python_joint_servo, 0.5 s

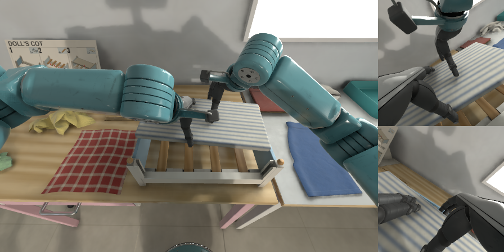R joints 74 26 -53 111 43 -99 69, 543 -75 979, -3 21 -98, 100 -5 -4, 96, tips 24 -31 115, 21 86 125, 4 86 126. L joints 99 23 -84 126 55 -90 102, 441 -3 978, -2 -21 -98, -100 5 1, 96, tips 17 -2 126, 26 -140 101, 4 -153 102. Torso joints 246. Base. Head 0 49. Camera 172 0 1297, 66 0 -75, 0 -100 0
right.servo_j([1.300, 0.447, -0.922, 1.933, 0.753, -1.725, 1.209])
right.gripper.move(0.096)
right.move_thumb(0.024, -0.031, 0.115)
right.move_index(0.021, 0.086, 0.125)
right.move_middle(0.004, 0.086, 0.126)
left.servo_j([1.732, 0.407, -1.466, 2.193, 0.955, -1.577, 1.778])
left.gripper.move(0.096)
left.move_thumb(0.017, -0.002, 0.126)
left.move_index(0.026, -0.140, 0.101)
left.move_middle(0.004, -0.153, 0.102)
torso.move(0.246)
base.move(0.000, 0.000, 0.000)
head.move(-0.001, 0.849)

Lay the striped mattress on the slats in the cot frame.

right.servo_j([1.299, 0.446, -0.923, 1.934, 0.756, -1.724, 1.209])
right.gripper.move(0.088)
right.move_thumb(0.023, -0.032, 0.114)
right.move_index(0.020, 0.083, 0.126)
right.move_middle(0.004, 0.082, 0.125)
left.servo_j([1.732, 0.406, -1.466, 2.186, 0.953, -1.575, 1.777])
left.move_thumb(0.025, -0.009, 0.128)
left.move_middle(0.004, -0.154, 0.102)
base.move(-0.018, 0.000, 0.001)
